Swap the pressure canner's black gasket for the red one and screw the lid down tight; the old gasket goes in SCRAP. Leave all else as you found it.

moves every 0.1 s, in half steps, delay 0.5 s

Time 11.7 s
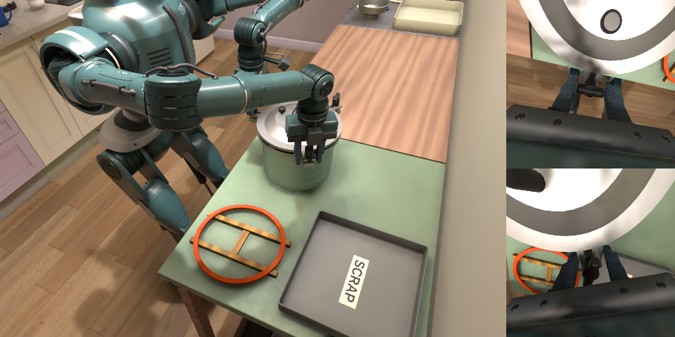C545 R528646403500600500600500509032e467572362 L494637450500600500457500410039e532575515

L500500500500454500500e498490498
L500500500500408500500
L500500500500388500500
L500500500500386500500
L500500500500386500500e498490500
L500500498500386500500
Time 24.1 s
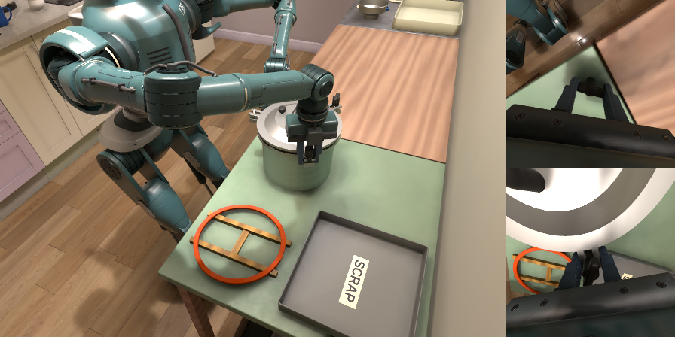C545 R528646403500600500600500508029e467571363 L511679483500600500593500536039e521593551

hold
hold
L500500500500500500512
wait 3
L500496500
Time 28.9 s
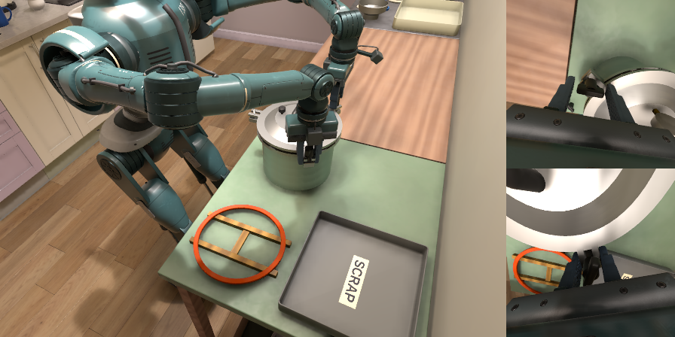C545 R528646403500600500600500508029e467571363 L552637454500600499456500410042e531580526

hold
L500500500500454500500e500492498
L500500500500408500500
L500500500500388500500
L500500500500386500500e500496498
L500500500500386500500
L500500500500386500500
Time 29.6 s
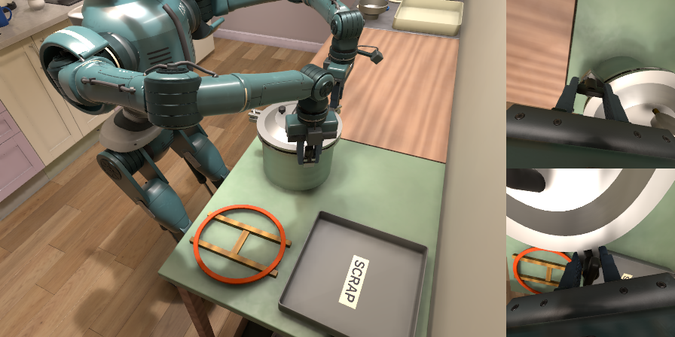C545 R528646403500600500600500508029e467571363 L552637454500600499459500409038e531579526

L500500500500386500500e500494498
L500500500500386500500
L502500500500388500500
L502500500500390500500e500494498
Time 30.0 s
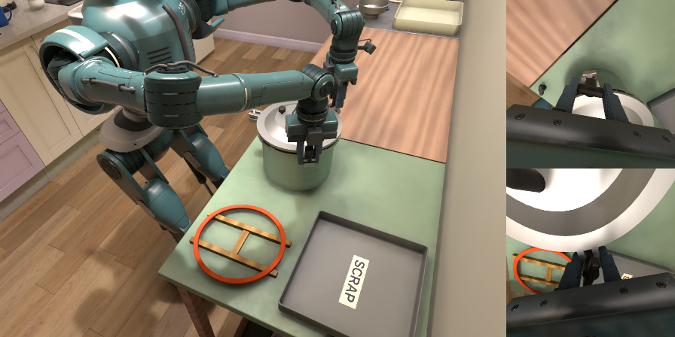C545 R528646403500600500600500508029e467572363 L552637454500600499538499408038e531578526

L502500498502402500500
L502500498502422500513
L502500500500456500500
L500500500500484500500
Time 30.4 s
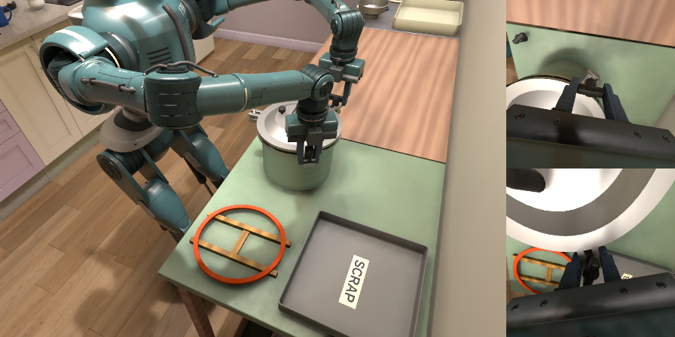C545 R528646403500600500600500508029e467571363 L552637454500600499594500466038e530578527

hold
L498500502
L495500518
L492500536
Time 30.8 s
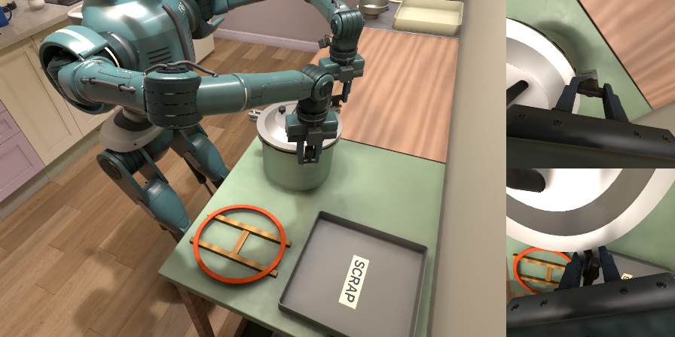C545 R528646403500600500600500508029e467571363 L552637454500600499595500530046e530577526

L504500536
L517500525
L514500503
L507500482
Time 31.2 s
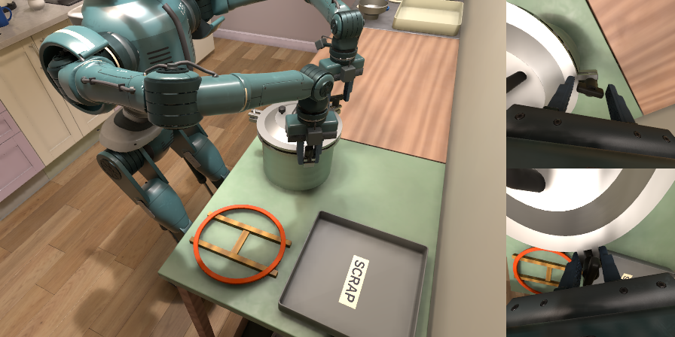C545 R528646403500600500600500508029e467571363 L552637454500600499595500533051e530577528

L510500458
L521500443e511492440
L529498451e509492446
L529498473
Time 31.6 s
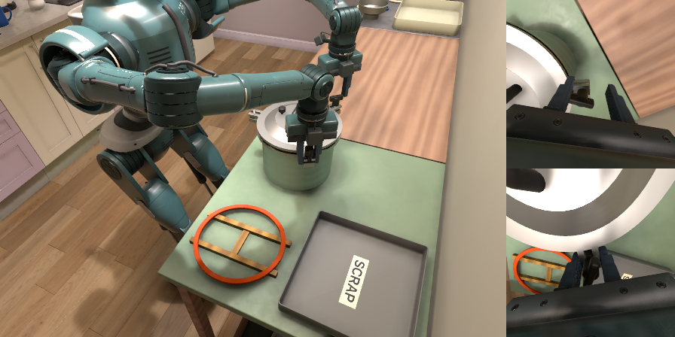C545 R528646403500600500600500508029e467571363 L554637461500600499595500533051e529578532

L536500498
L539500512
L533500524
L518500531
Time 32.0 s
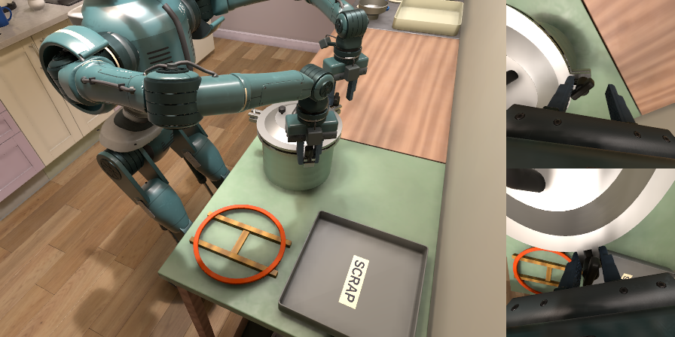C545 R528646403500600500600500508029e467572363 L557637452500600499595500532052e531577522

L500500546
L483500557
L473500549502500500500
L469500524
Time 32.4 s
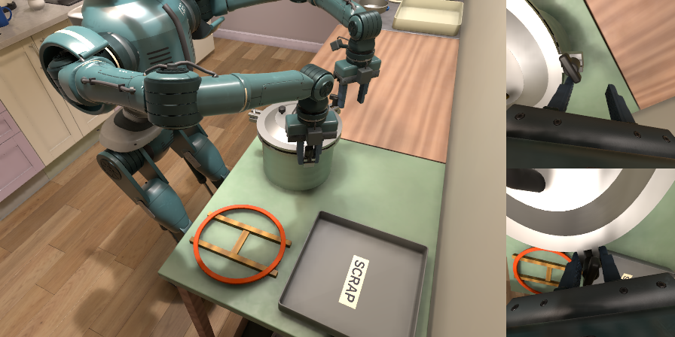C545 R528646403500600500600500508029e467571363 L564637451500600499595500533052e531578520

L462500502
L461500488
L467500478
L480500469e505492478
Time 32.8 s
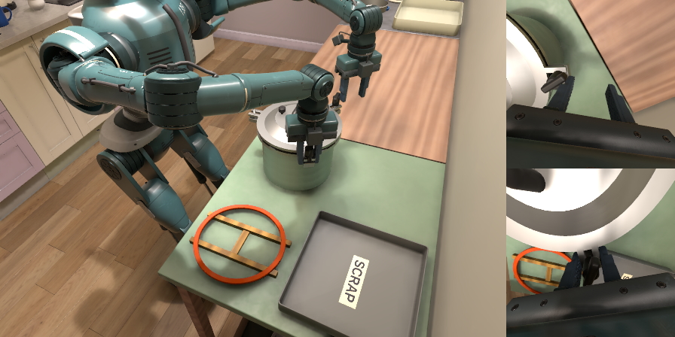C545 R528646403500600500600500508029e467572362 L563637461500600499594500533051e530578530

L500500452
L517500441
L527500451
L531500476
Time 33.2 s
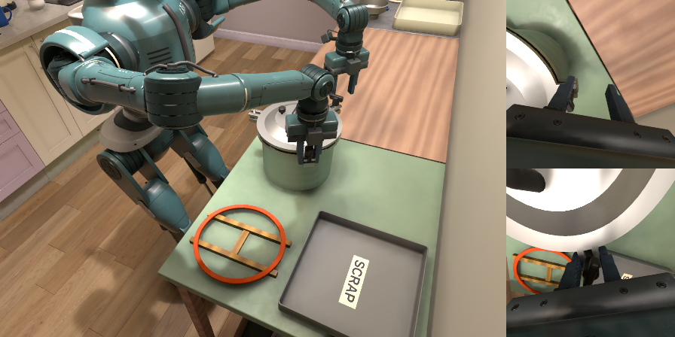C545 R528646403500600500600500508029e467571363 L556637462501600500594500533051e529578532

L538498500
L541498512
L533500522
L518500531
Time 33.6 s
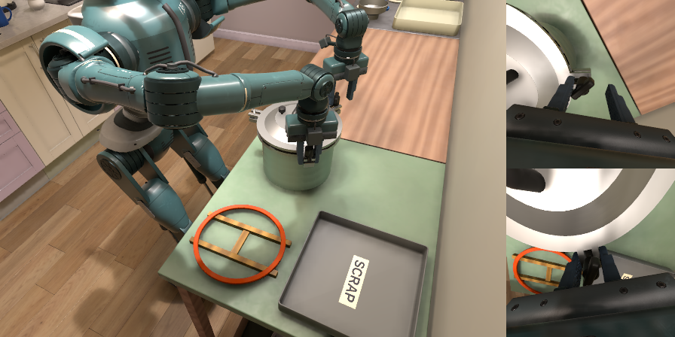C545 R528646403500600500600500508029e467571363 L556637451500600500595500532051e531577521

L500500548
L483500557
L474500547e487492553
L469500524
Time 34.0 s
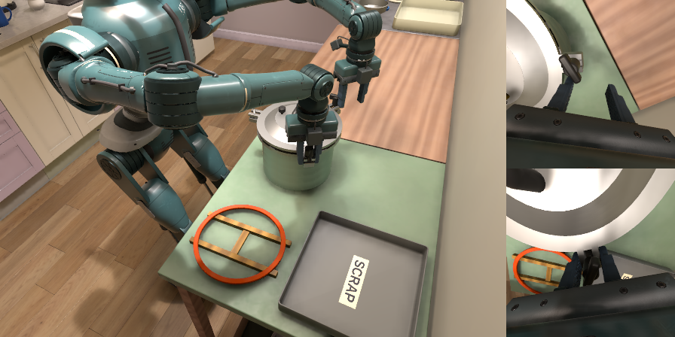C545 R528646403500600500600500508029e467571363 L565636452500600500595500533052e532578520

L464500502
L458500490
L467500478
L482500469
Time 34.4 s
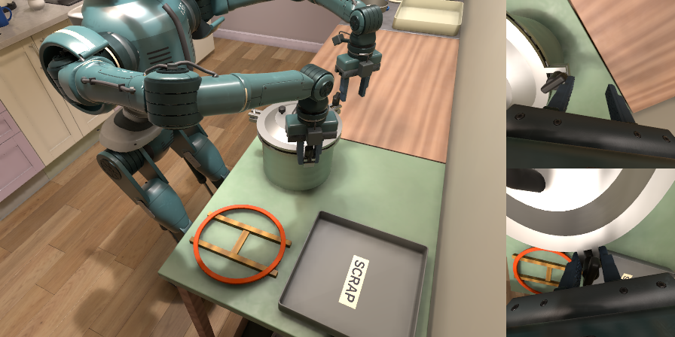C545 R528646403500600500600500508029e467572362 L563637461500600500594500533051e530578530

L500500452
L515500441
L527500451
L531500476
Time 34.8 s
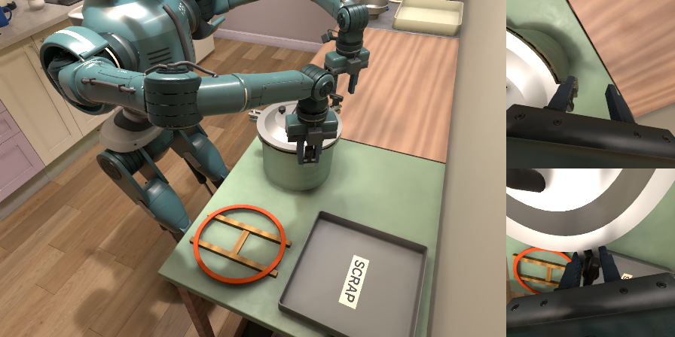C545 R528646403500600500600500508029e467572363 L555636461500600500594500533051e529577532

L538498498
L541498512
L533500522e500498506
L518500531e497492520
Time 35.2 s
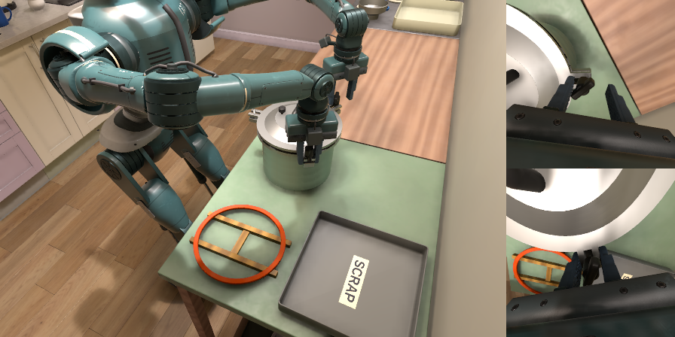C545 R528646403500600500600500508029e467572363 L556636451500600500595500532051e531578522

L500500548
L483500559
L474500547
L469500524
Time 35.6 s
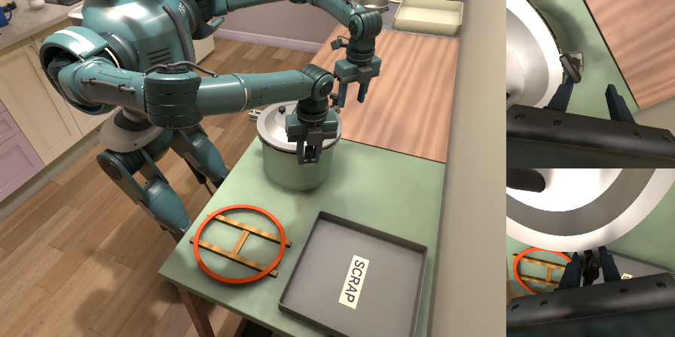C545 R528646403500600500600500508029e467571363 L564636451500600500595500533052e532578520

L464500502
L461500488
L467500478
L475500475
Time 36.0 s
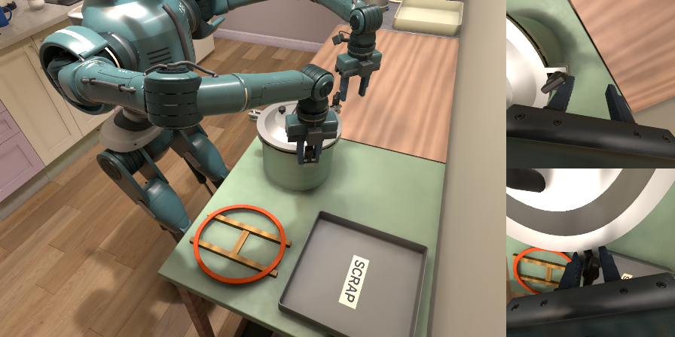C545 R528646403500600500600500508029e467571362 L563636461500600500594500533051e530577530

L479500479
L479500485
L491500480
L504500470
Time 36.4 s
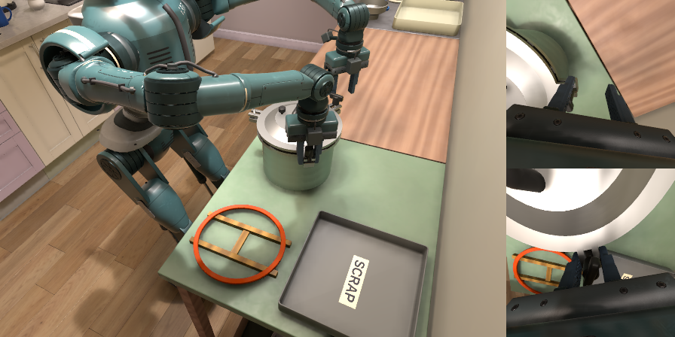C545 R528646403500600500600500508029e467571363 L556636462501600500594500533051e529577532

L507500478
hold
hold
hold
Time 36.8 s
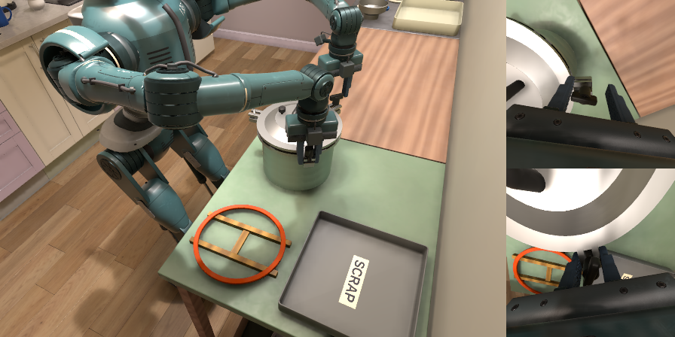C545 R528646403500600500600500508029e467571363 L551636458500600500595500533051e530577529

L500500500500500500477
hold
hold
hold
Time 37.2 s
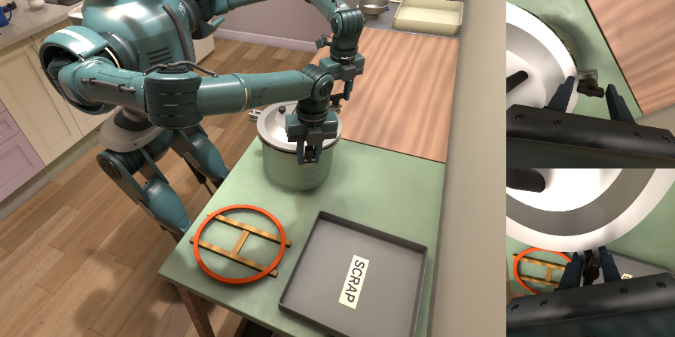C545 R528646403500600500600500508029e467571363 L552636454500600500595500533051e531577526

hold
hold
L502498500500454500500e500494498
L502498500500408500500
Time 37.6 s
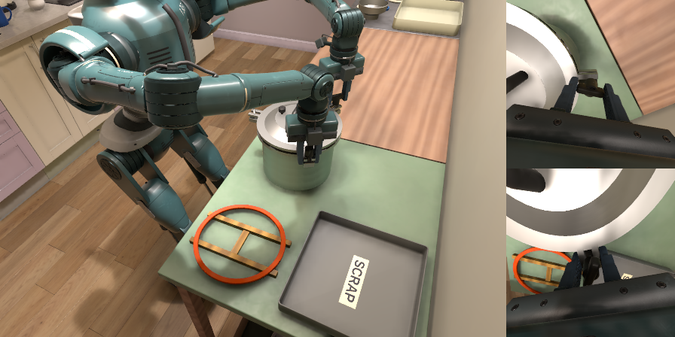C545 R528646403500600500600500508029e467571363 L552636454500600500595500533039e531577526

L502496498500388498500e498488502
L502496498500386498500
L502496498500392498500
L502496498500404498500e498492502
L502496498500442498500
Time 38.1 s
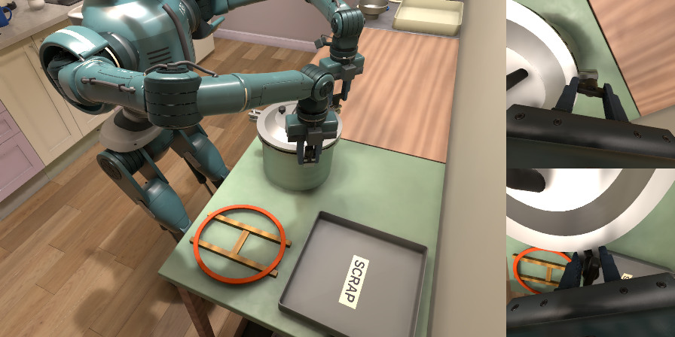C545 R528646403500600500600500508029e467571363 L552636454500600500585500553039e530577526

L500498500500478500500
hold
hold
L500486498
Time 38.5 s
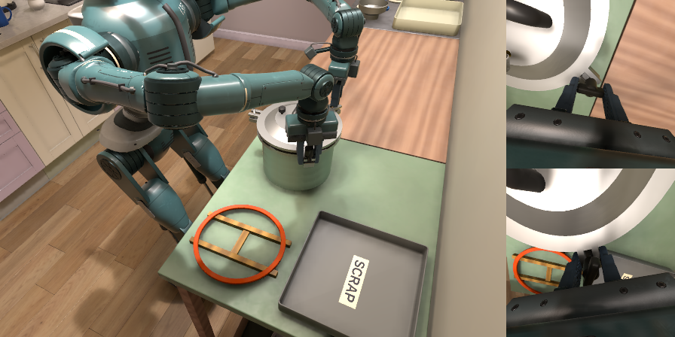C545 R528646403500600500600500508029e467572363 L552636454500600500521501598039e530575526

L500472502500502500500
L499458514500506500500
L496454536500512500500
L494468568500524500500
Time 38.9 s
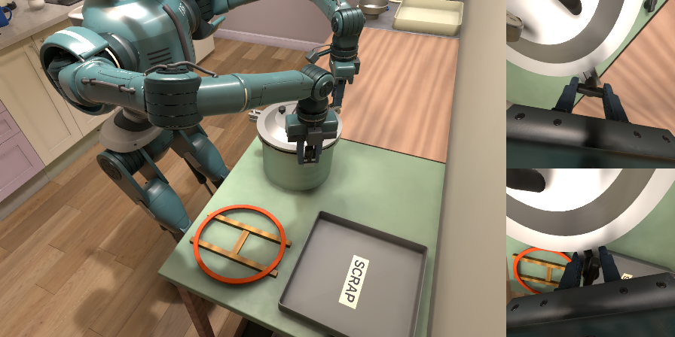C545 R528646403500600500600500508029e467572363 L552636454500600499503501600039e530575526

L491488594500534500500
L490502608500538500500e463508596
L490506608502538502500e457508592
L491524602502536502500
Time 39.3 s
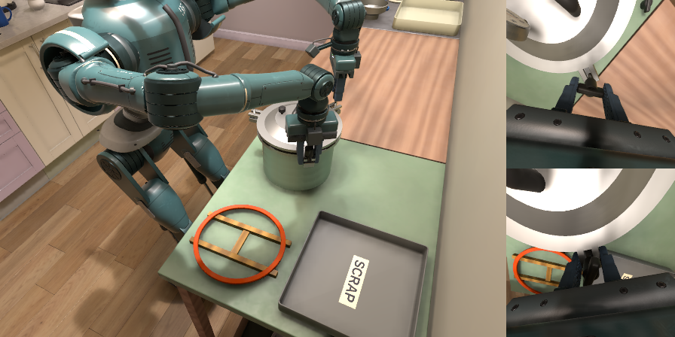C545 R528646403500600500600500508029e467572363 L552629456500600499506501600039e529572530

L491548590502532500500
L495578562500520500500
L496596532500510500500
L499606512502504500500
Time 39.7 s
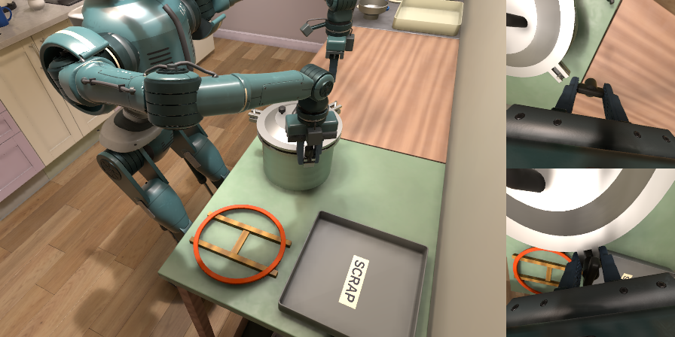C545 R528646403500600500600500508029e467571363 L551627476501600499531501595039e522574549

L500608502e509524490
L500610500e513522483
L500606500
L500594500
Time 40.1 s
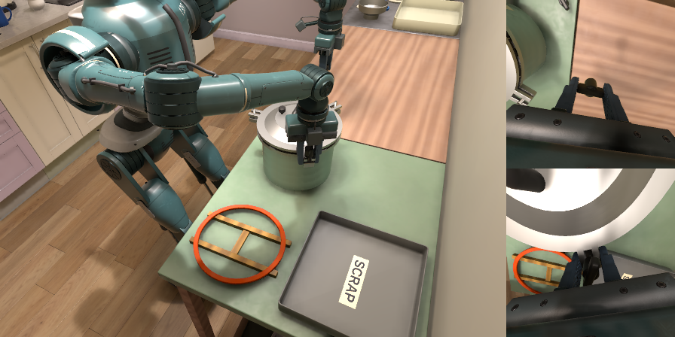C545 R528646403500600500600500508029e467572363 L549639492500600499548501588039e515580560

L500580500
L500554500500502498500
L500530500
L500516500
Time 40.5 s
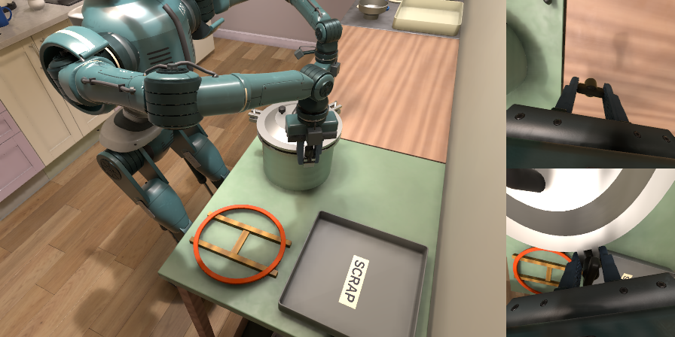C545 R528646403500600500600500508029e467572363 L549662493500600500549500587039e518586557

L500512500
L500508500
hold
hold
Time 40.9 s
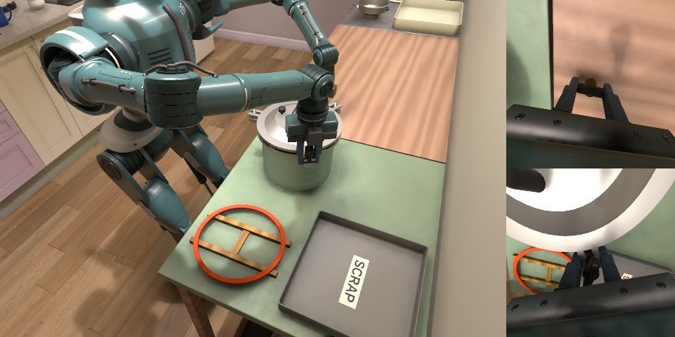C545 R528646403500600500600500508029e467572363 L549677492500600500550500587039e519591554

L500500500
hold
hold
hold
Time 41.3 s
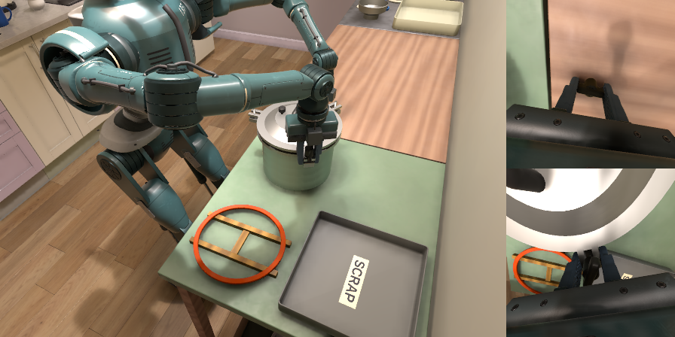C545 R528646403500600500600500508029e467572363 L550679492500600500550500587039e520591554

R500500500500500500523 L500500500500500500512
hold
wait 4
R500494500 L500494500
R500482500 L500480500
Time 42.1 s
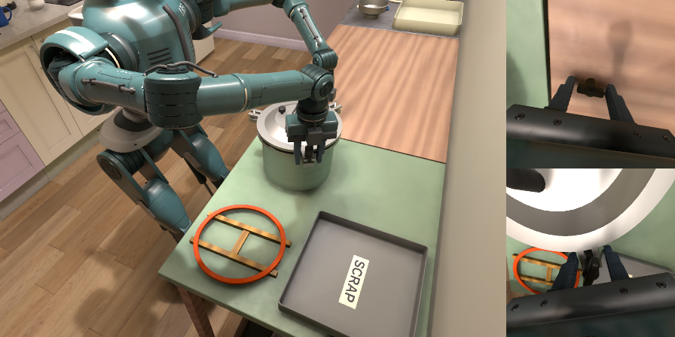C545 R528646403500600500600500508051e467572363 L550679492500600500550500587051e520591554

R498472498 L500456500
R498468498 L500424500
R500472498500492500500 L500402500
R500486500500474500500 L500392500
R500496500500452500500 L500390498500500502500e487466515
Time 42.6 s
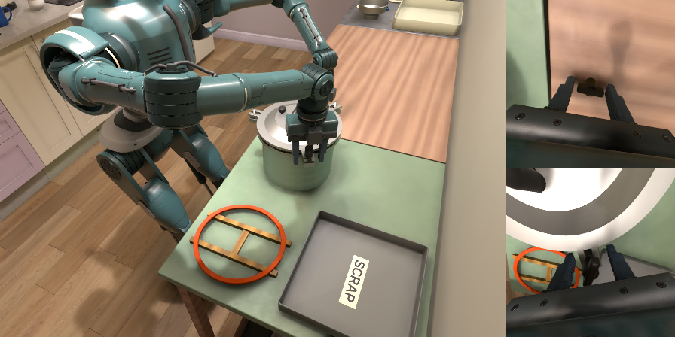C545 R528644403500600500600500508052e467571362 L549676493500600500550500587051e519591554

R500500500500430500500 L500388498e491464510
R500500500500414500500 L501392490500510500500e498468500
R500502500500408500500 L501400474500536500500e509472486
R500502500500416500500 L504416456500566502500e522472467
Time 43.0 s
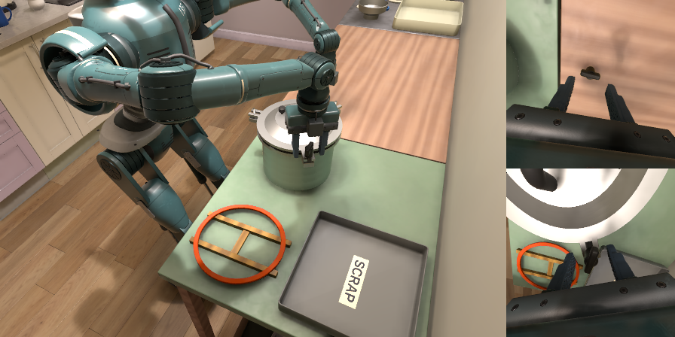C545 R528639402500600500599500517052e466569362 L549658493501600500550500587051e516585558

R500500498500432500500 L507442440500588502500e531472452
R500500500500452500500 L508468430500602500497
R500500500500476500500 L506486426500608500500
L506498428500608500500
